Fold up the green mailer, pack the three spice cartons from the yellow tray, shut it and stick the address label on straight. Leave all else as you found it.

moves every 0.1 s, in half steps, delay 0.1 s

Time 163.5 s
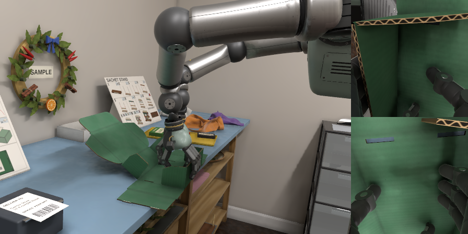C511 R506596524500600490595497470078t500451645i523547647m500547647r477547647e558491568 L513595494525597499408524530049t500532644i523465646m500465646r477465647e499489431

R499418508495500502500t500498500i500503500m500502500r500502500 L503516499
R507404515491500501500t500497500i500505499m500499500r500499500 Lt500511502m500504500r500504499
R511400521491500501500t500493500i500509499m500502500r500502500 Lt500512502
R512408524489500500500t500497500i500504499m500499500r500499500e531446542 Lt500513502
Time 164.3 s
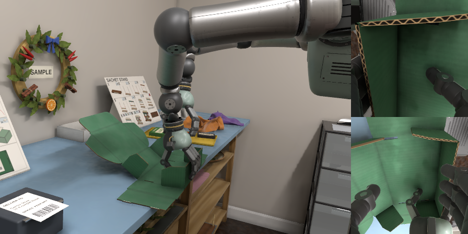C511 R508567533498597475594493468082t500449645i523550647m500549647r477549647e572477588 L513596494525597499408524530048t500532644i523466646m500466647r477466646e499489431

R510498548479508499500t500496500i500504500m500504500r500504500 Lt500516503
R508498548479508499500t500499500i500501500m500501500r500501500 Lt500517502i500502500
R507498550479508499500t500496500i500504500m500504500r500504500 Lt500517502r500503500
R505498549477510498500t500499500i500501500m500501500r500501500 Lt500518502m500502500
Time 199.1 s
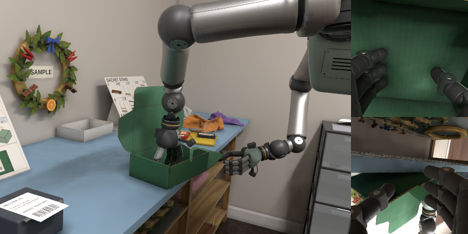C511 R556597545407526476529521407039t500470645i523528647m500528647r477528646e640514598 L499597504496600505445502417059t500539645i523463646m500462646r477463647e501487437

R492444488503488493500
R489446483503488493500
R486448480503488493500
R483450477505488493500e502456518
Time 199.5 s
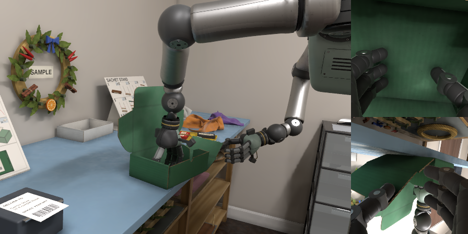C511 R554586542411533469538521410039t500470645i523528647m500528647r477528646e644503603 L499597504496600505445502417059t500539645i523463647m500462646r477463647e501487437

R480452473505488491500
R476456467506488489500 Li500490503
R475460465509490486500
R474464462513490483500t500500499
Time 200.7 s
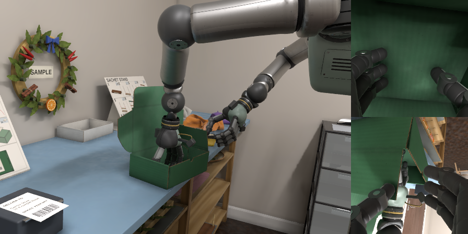C511 R537568518437569465565523427039t500470645i523528647m500528647r477528646e617493607 L499597504496600505445502417059t500539645i523462646m500462646r477463647e501487437

R535506543484508520500
R556518568478514530500
R554526573477516532500 Lt500501500
R547538569478518530500
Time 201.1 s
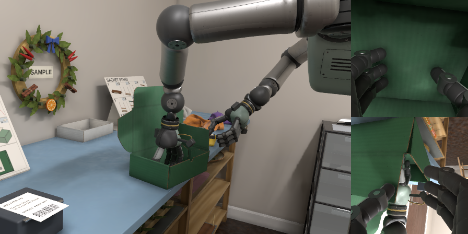C511 R544570527426556462557522421039t500471645i523528647m500528647r477528646e639493607 L499597504496600505445502417059t500538645i523462646m500462646r477463647e501487437

R543550563481518529500
R540562553486518525500
R535562543491516518500
R523538524496510511500
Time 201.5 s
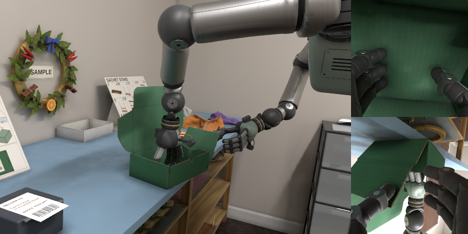C511 R551579538414538465544521413039t500471645i523528647m500528647r477528646e644498605 L499597504496600505445502417059t500539644i523462646m500462646r477463647e501487437

R508514507
hold
hold
R513494518
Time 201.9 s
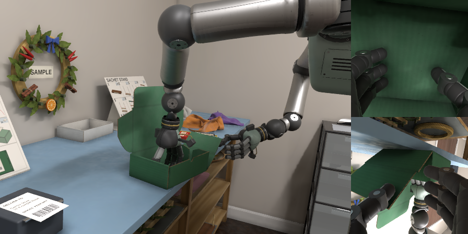C511 R554584542411532468539521411039t500471645i523528647m500528647r477528646e644503603 L499597504496600505445502417059t500539644i523462646m500462646r477463647e501487437

R525490537
R531488544e522462508
R530488541
R528490540 Li500491503
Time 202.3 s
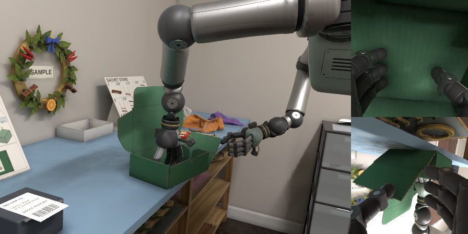C511 R559582550411533468539521411039t500471645i523528647m500528647r477528646e649496605 L499597504496600505445502417059t500539644i523462646m500462646r477463647e501487437

R524492539497502497500
R506496534478512485500
R485502524457520471500
R473504520448524463500
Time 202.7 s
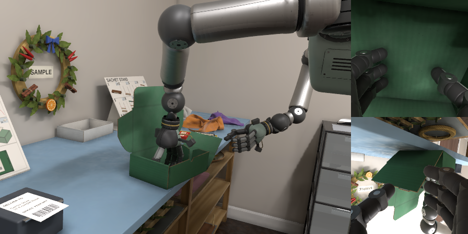C511 R562581558412536470535508407039t500471645i523528647m500528647r477528646e653490605 L499597504496600505445502417059t500539644i523462647m500462646r477463647e501487437

R471504519446524461500
R471504519446522463500
R473504522446522461500
R475506522447522459500
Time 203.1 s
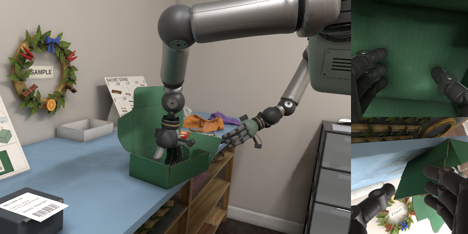C511 R556583562419548467514462409039t500471645i523528647m500528647r477528646e653486606 L499597504496600505445502417059t500539644i523462647m500462646r477463647e501487437

R473506522444520460500 Li500490502
R473506520444520460500
R471506521444522460500
R473506522444522460500
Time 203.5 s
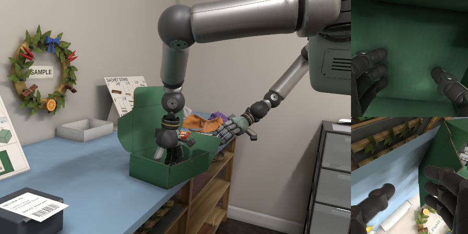C511 R551584566427556459488432428039t500471645i523528647m500528647r477528646e651485607 L499597504496600505445502417059t500539644i523462647m500462646r477463647e501487437

R472508517450520462500
R467512498464514471500e457516505
R465516474478508483500t500499500i500501500m500501500r500501500e454520504
R473508469489504494500
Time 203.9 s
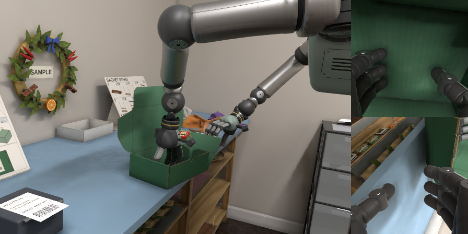C511 R544587568437557448458418461039t500471645i523528647m500528647r477528646e641489608 L499597504496600505445502417059t500539644i523462646m500462646r477463647e501487437

R481496476t500498500r500502500
R488492481i500501500m500501500r500501500
R488492481499500502500
Ri500501500
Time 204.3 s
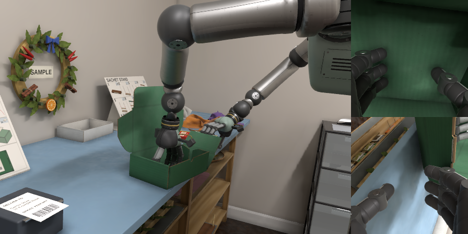C511 R540586563437557447456418464041t500469645i523528647m500529647r477529646e639491608 L499597504496600505445502417059t500539644i523462646m500462646r477463647e501487437

R496498494
hold
hold
R487488489500494504500t500498500i500502500m500502500r500502500
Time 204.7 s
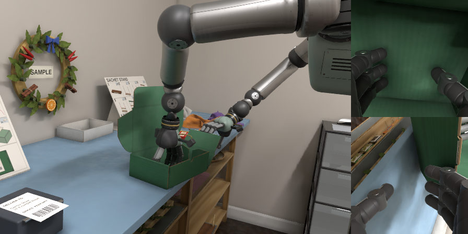C511 R539586562436556447457417464042t500469645i523529647m500529647r477529646e639491608 L499597504496600505445502417059t500539644i523462646m500462646r477463647e501487437

R474478478501490509500
R469474474501490509500t500495500i500506500m500505500r500505500
R470474472502490507500t500498500i500502500m500502500r500502500
R469476474505490504500t500496500i500505500m500504500r500504500
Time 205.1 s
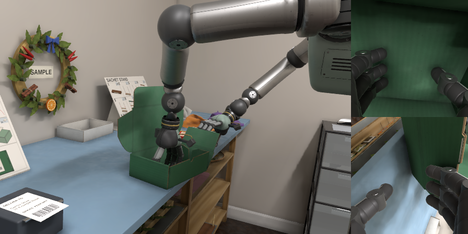C511 R534582558437553443464415461047t500467645i523532647m500532647r477532646e635491608 L499597504496600505445502417059t500539644i523462646m500462646r477463647e501487437

R467478473507490503500t500498500m500502500r500502500
R465478468509492499500t500495500i500507500m500505500r500505500
R463482461508496495500i500507499
R459484455508500495500i500507499e453500500
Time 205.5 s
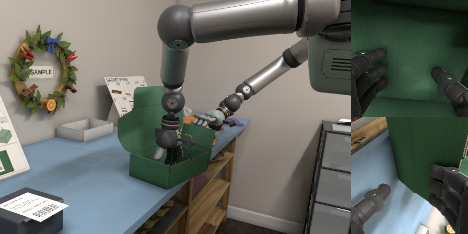C511 R527577551440555442467417454054t500463645i523536647m500535647r477535646e629492608 L499597504496600505445502417059t500539644i523462646m500462646r477463647e501487437

R459490455509500493500i500505500
R462498454509500493500 Li500491503
R464502454509500493500
R477502470
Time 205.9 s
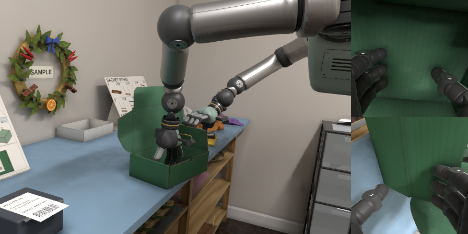C511 R520576543443561445464421450058t500461645i523539646m500537647r477537646e621492607 L499597504496600505445502417059t500539644i523462646m500462646r477463647e501487437

hold
Ri500502501
Li500491502
hold
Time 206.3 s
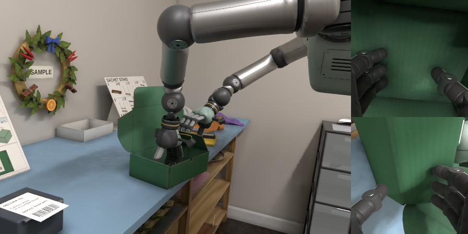C511 R517576539444563446463423448058t500461645i523539646m500537647r477537646e617493607 L499597504496600505445502417059t500539644i523463647m500462646r477463647e501487437

R496504494503500499500t500498500i500503500m500502500r500502500 Li500490502
R486514480508500495500
R478522468515500489500
R481524471524500481500i500501501
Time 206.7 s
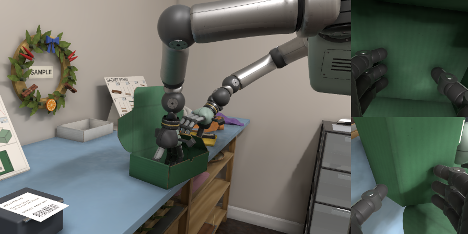C511 R515578537446567449461426445060t500460645i523540646m500538647r477538646e611494605 L499597504496600505445502417059t500539644i523462646m500462646r477463647e501487437

R486520480532500478500t500501500i500499500m500499500r500499500
R490518486534500477500t500503500e415480477
R493518489533502476500t500506500i500496500m500497500r500497500
R496518492530500477500
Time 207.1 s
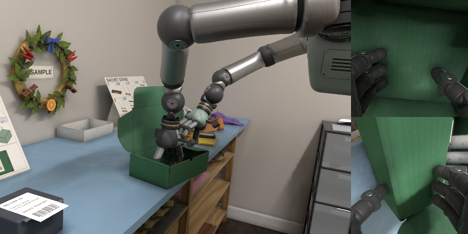C511 R513583534458584465451447431060t500461645i523540646m500538647r477538646e594491600 L499597504496600505445502417059t500539644i523462646m500462646r477463647e501487437

R498520495529500481500t500506500m500497500r500497500
R498520495525500484500t500505500i500496500m500497500r500497500
R499518497523500485500t500505500i500495500m500497500r500497500
R499516497521500484500m500497500r500497500
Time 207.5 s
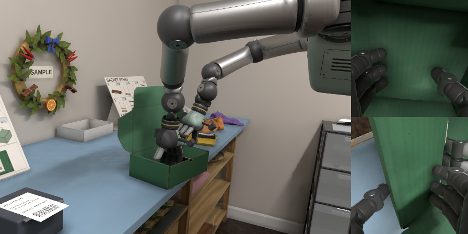C511 R513587533470594483445468423052t500465645i523538646m500535647r477535646e581489593 L499597504496600505445502417059t500539644i523462646m500462646r477463647e501487437

R499516497521500484500t500505500i500496500m500497500r500497500
R500514500518500487500t500505500i500496500m500496500r500497500 Li500492503
R502512501514500490500t500505499i500496500r500497500
R503512503512500490500t500505499i500496500m500497500r500497500
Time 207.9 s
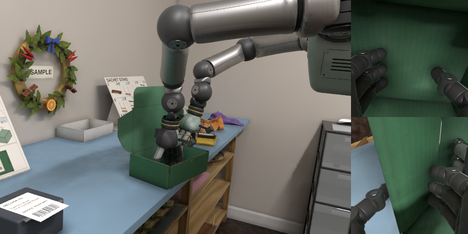C511 R513589533478597494443482420047t500467645i523534646m500532647r477532647e573489587 L499597504496600505445502417059t500539644i523462646m500462646r477463647e501487437

R503510503512500490500t500505499i500496500m500497500r500497500
R503510503512500492500m500497500r500497500
R503510503512500492500t500504500i500497500m500496500
R503510503515502489500t500504500i500497500r500497500e462496458
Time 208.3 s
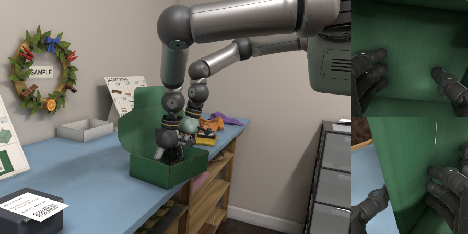C511 R513591534485599504442494419040t500471644i523531646m500529647r477529647e566489580 L499597504496600505445502417059t500539644i523462647m500462646r477463647e501487437

R503508503517502489500i500496500m500497500
R501504503512500492500t500504500m500497500r500497500
Ri500497500m500497500r500497500
R503502503t500504500i500497500m500497500
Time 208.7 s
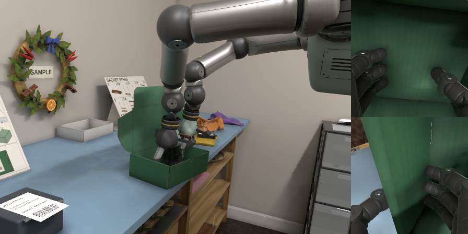C511 R513592534492599512441505419034t500474644i523528646m500526647r477526647e561488574 L499597504496600505445502417059t500539644i523461647m500462646r477463647e501487437

R503502503499500502500t500505499i500496500m500496499r500497499 Li500493502
R503500503492500505500t500506499i500495500m500495499r500496499
R503498503485498511500t500506498i500495499m500494499r500496499
R503496503482498513500t500507498i500494499m500494499r500496499
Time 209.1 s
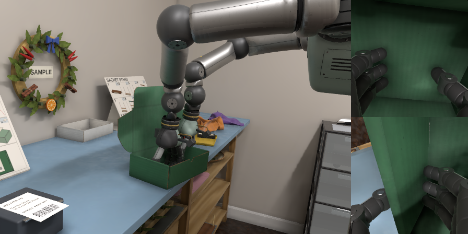C511 R514592535490599510441502419030t500477644i523527647m500525646r477524646e563488576 L499597504496600505445502417059t500539644i523461647m500462646r477463647e501487437

R503496503482496513500t500508498i500494499m500494499r500496500
R503498503482496513500t500508498r500496499
R503498503482498515500t500509498i500495499m500494499r500496500
R503498503482498515500t500510497i500494499m500494499r500495499
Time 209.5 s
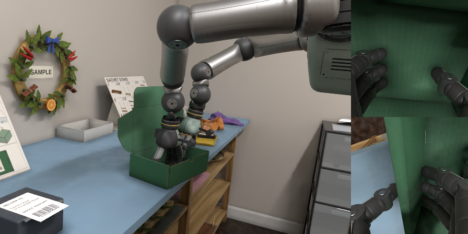C511 R514592535481598497443486419024t500479644i523523646m500522646r477521646e573489586 L499597504496600505445502417059t500539644i523462646m500462646r477463647e501487437

R503498503482496513500t500510497m500494499r500495499
R504498501482496513500t500511496i500494498m500493498r500494498
R504498501482496513500t500512496i500494498m500493498r500494498
R505498504482496513500t500512496m500493498r500494499
